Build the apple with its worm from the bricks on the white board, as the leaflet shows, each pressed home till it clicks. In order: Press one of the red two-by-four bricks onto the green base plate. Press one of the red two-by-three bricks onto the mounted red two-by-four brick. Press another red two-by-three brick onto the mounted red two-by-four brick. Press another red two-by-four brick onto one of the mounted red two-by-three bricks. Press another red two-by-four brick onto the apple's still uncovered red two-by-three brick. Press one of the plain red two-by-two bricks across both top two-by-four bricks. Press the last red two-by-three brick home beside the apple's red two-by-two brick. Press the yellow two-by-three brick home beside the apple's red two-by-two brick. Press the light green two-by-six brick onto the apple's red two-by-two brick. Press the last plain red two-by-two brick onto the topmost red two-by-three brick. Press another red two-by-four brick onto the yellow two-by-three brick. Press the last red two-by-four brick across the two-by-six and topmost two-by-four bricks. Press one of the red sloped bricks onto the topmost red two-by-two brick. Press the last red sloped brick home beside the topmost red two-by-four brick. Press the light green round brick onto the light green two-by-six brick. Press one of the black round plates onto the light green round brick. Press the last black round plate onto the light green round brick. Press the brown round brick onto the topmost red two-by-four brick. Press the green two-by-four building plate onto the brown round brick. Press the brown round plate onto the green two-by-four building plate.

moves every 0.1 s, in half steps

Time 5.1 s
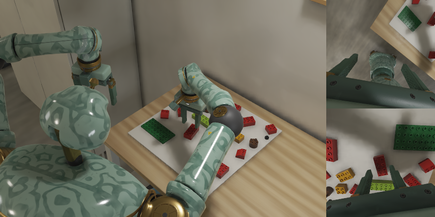C543 R516751500500600499416501554043e534684432 L438700480501600500593499462110e367655476

R499514498
R499504498
hold
hold
R500514500
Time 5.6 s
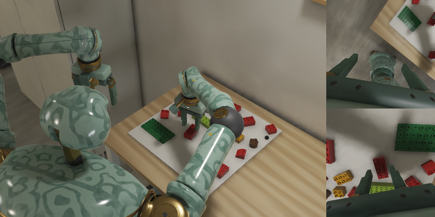C543 R516754500501600499416501554043e534686432 L438700480501600500593499462110e367655476

R500530500
R502534499
R501526497
R499516498
R499508498502500499460
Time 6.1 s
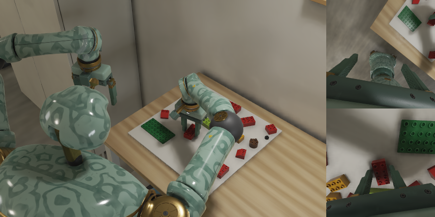C543 R516761500501600499416501554043e534690433 L438700480501600500593499462110e367655476

R500502500502500499460
R500500500500500500466
hold
R499496498
R499480498
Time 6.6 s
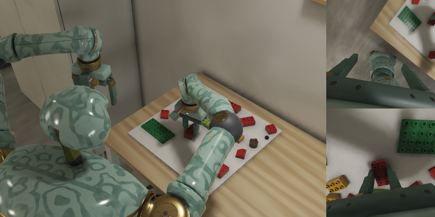C543 R516762500501600499416501554030e534690433 L438700480501600500593499462110e367655476

R500456500500502500500
R493424500500514500500
R484406501500528500500
R466422506500556500500
R451454509500580500500
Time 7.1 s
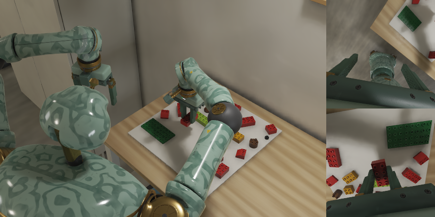C543 R512744501500600500431500572030e532680433 L438700480501600500593499462110e367655476

R445480510500590500500
R443494512500594500500
R442506510500594500500
R442514510502594499500
R443520509502594499500
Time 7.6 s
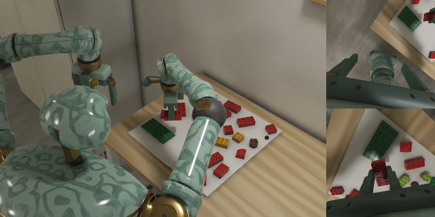C543 R497743504500600499511501599030e522681438 L438700480501600500593499462110e367655476

R443526509500592500500
R446540509500588500500
R453548509502576499500
R472542504503548501500
R488532501501520502500
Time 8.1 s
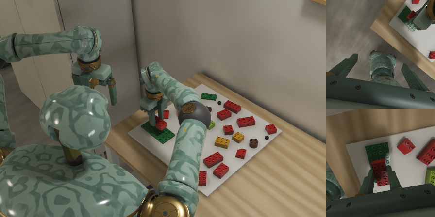C543 R485752507500600499571501570030e513689442 L438700480501600500593499462110e367655476

R497520499500506500500
hold
R499500498
hold
hold
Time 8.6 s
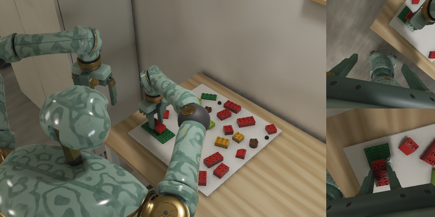C543 R484756507500600499575501567030e513690442 L438700480501600500593499462110e367655476

hold
R500506500
R501514502
R501512502
R500506500
R499502498
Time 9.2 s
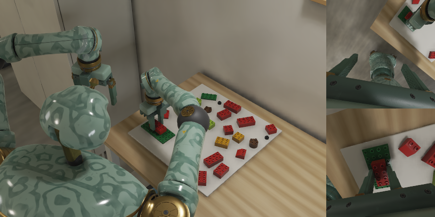C543 R484759507500600499575501567030e512692442 L438700480501600500593499462110e367655476

R499504496
R501510497
R500514500
R500522500500500500500
R500528500
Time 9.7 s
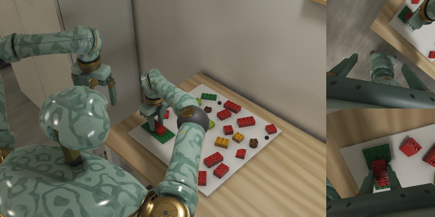C543 R484759507500600500575500567030e512693442 L438700480501600500593499462110e367655476

hold
hold
R500510500
R502500499500500500510
R502498499
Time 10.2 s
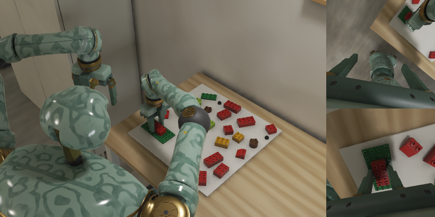C543 R484760507500600500575500567040e513693442 L438700481501600500593499462110e367655476

hold
R499496498
R499494498
R501480497
R504460492500502500500
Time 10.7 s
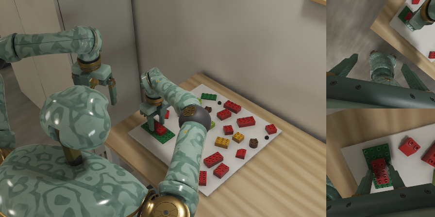C543 R484757507500600500575500566040e513692442 L438700480501600500593499462110e367655476

R520446465500514500500
R539444436500526500503
R553458414500532500500
R561474404498536501500
R561488400498538501500
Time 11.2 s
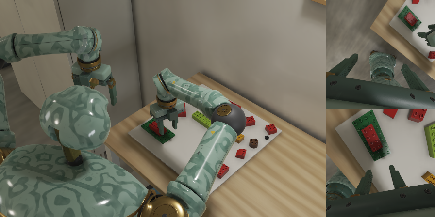C543 R496747487499600501590500545043e535681431 L438700480501600500593499462110e367655476

R561498400497540499500
R561504397497540499500e581490423
R561508397497540499500
R561514400498538501500
R560518403498538501500
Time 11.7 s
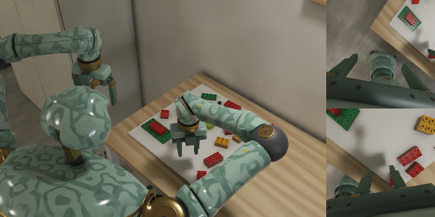C543 R512749460499600501600501510043e557679409 L438700480501600500593499462110e366655476

R556522407497536499500
R548526417497532499500
R533526442497522499500
R518520466497512499500
R507512486499506498500
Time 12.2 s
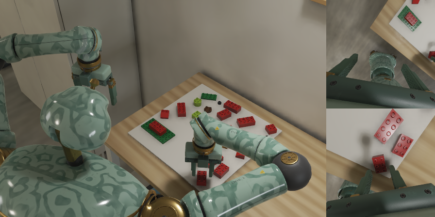C543 R522755445499600500599501488043e567684391 L438700480501600500593499462110e367655476

hold
R501500497
hold
R500502500
R498514501
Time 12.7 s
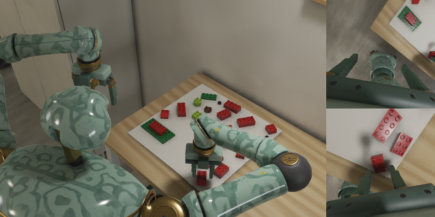C543 R522756445500600500599500488043e567685391 L438700480501600500593499462110e367655476

R497526502
R497528502
R499522498
R499514498
R499508498501500502460
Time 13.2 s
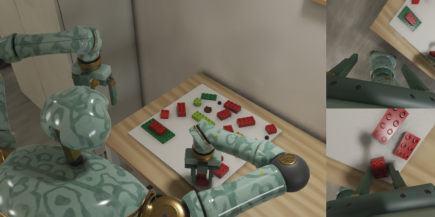C543 R522762445500600500599500488043e567688392 L438700480501600500593499462110e367655476

R500502500501500502460
R500500500500500500460
R499498498500500500490
R499496498500500500490
R500480500500500500490
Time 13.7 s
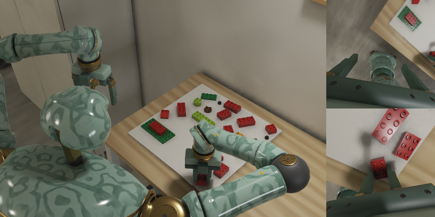C543 R522762445499600500599501488030e567688392 L438700480501600500593499462110e367655476

R500456500
R496424505500498500500e492458496
R491404516499494498500
R473412542499484498500
R455436570500472500500
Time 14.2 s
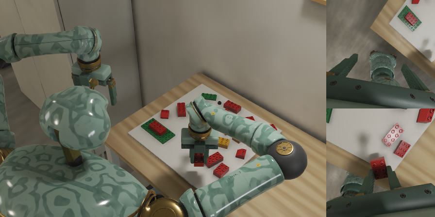C543 R517741452500600500600500497030e564678394 L438700480501600500593499462110e367655476

R444462590500466500500
R439482596500464500500
R435498598501462502500
R437510600501462502500
R438518601503462501500
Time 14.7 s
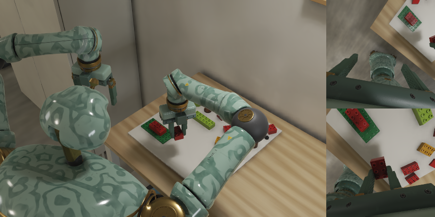C543 R501739478499600498595501531030e546674419 L438700480501600500593499462110e367655476

R438524599503462501500
R439530596503462501500
R442534594503464501500
R444540590503466501500
R453542577502470499500
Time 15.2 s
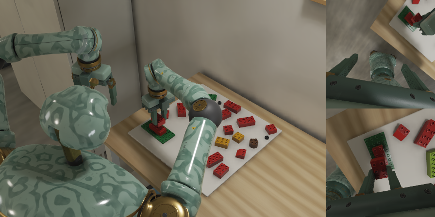C543 R486747503499600498580502561030e520683439 L438700480501600500593499462110e367655476

R468536553503480498500
R481526529504488499500
R496516512
R501508504
hold
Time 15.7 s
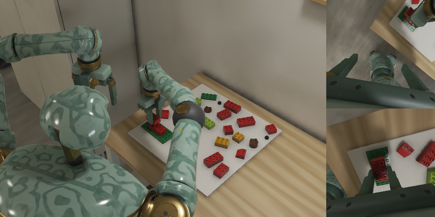C543 R482752509499600500575501567030e509689443 L438700480501600500593499462110e367655476

hold
R501500497
hold
hold
R499504498
R499508498
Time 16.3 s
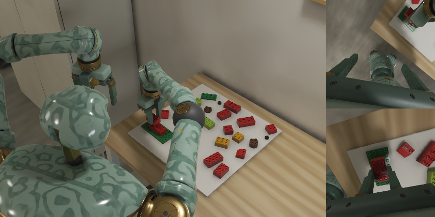C543 R482753509500600500575501567030e509689443 L438700480501600500593499462110e367655476

R499508498
R499504498
R501502497
R501504497
R501508497
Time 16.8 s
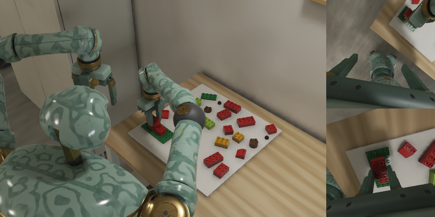C543 R482755509500600500575500567030e510690443 L438700480501600500593499462110e367655476

R499512498
R499518498
R499522498
R499520498
hold
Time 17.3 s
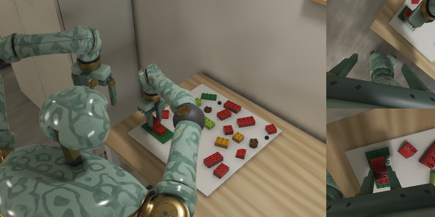C543 R482755509500600500575500567030e509691443 L438700480501600500593499462110e367655476

hold
R499510498
R499500498498500501510
hold
R500498500
hold
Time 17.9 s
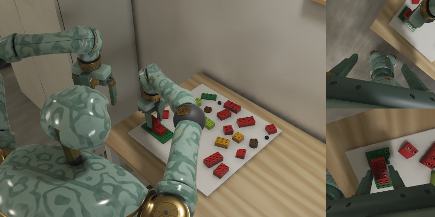C543 R482756509499600499575501567040e510691443 L438700480501600500593499462110e367655476

R501494497
R502478496
R509456492502506499500
R535444470502526499500
R565446442499546498500
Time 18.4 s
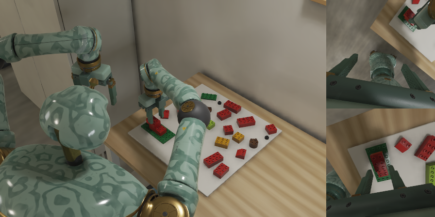C543 R485748506500600500580500560040e515685441 L438700480501600500593499462110e367655476

R586460424498560501500
R591478416498566501500
R594492411498570501500
R596502413497570499500
R594508414497570499500
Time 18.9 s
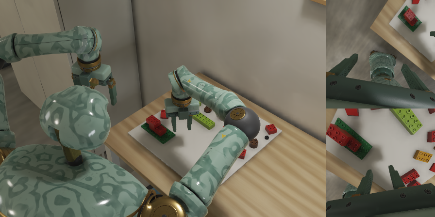C543 R509743484499600500600501504040e545678422 L438700480501600500593499462110e366655476

R596514413499570498500
R594522414500568500500
R591528416498566501500
R585536422497562499500
R571538434497554499500
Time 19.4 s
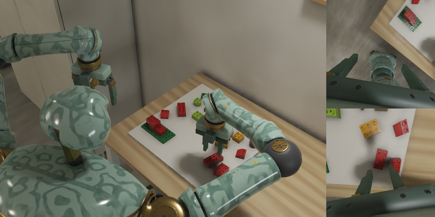C543 R534749462499600501584501445040e564683397 L438700480501600500593499462110e366655476

R547536455497536499500e523516448
R524532475499518498500
R508518490499508498500
R501504497500502500500
hold
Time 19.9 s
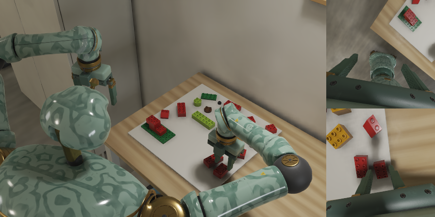C543 R541756455499600500572501431040e567686390 L438700480501600500593499462110e367655476

hold
R499514498
R496528498
R496530498
R499522498
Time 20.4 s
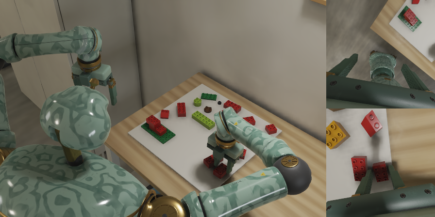C543 R540761455500600500572501431040e567688391 L438700480501600500593499462110e367655476

R499514498
R499508498500500500460
hold
hold
hold
R500496500
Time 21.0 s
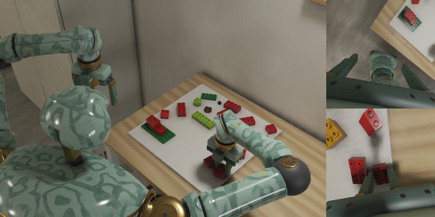C543 R540763455500600500572500431030e567689391 L438700480501600500593499462110e367655476

R500480500
R500458500
R497428502500498500500
R491408508500492500500
R467416529500472500500
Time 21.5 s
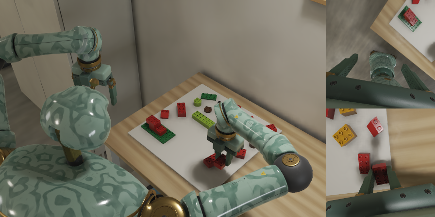C543 R539749456499600501574501433030e567683390 L438700480501600500593499462110e367655476

R441440551499450498500
R424464567499438498500
R418482571500434500500e447476586
R416494572501432502500e441486585
R416502572501432502500e437498583
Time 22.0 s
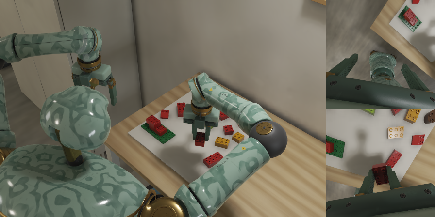C543 R520739473500600499598500482030e554676411 L438700480501600500593499462110e367655476

R414510574501432502500e432504579
R419516573501432502500
R419520573501432502500
R421526569503436501500
R426534566503440501500
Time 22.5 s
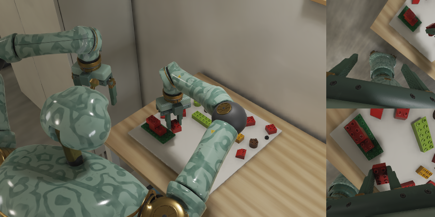C543 R498744493500600499590501544030e533679432 L438700480501600500593499462110e367655476

R437540556503448501500
R459538537503466501500
R482530517503484501500
R496518505501494502500
R499508503
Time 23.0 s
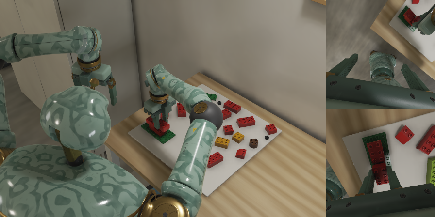C543 R488752502499600499574501567030e521686439 L438700480501600500593499462110e367655476

hold
hold
hold
R497502499
R496506501
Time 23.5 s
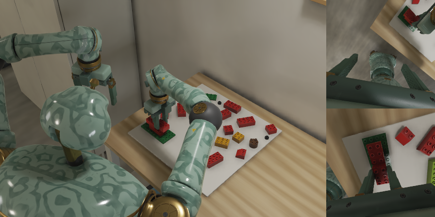C543 R488753502499600499574501567030e521686439 L438700480501600500593499462110e367655476

R497508502
R498508501
R500506500
hold
R501502497
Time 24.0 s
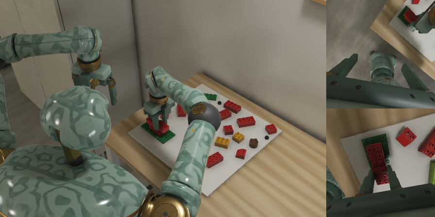C543 R488755503499600499574501567030e520687440 L438700480501600500593499462110e367655476

R499504498
R499510498
R499512498
R499518498
R499522498
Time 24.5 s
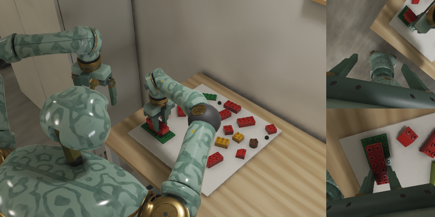C543 R488756503500600500574500567030e520688440 L438700480501600500593499462110e367655476

hold
hold
hold
R501510497
R501500497498500501510
hold
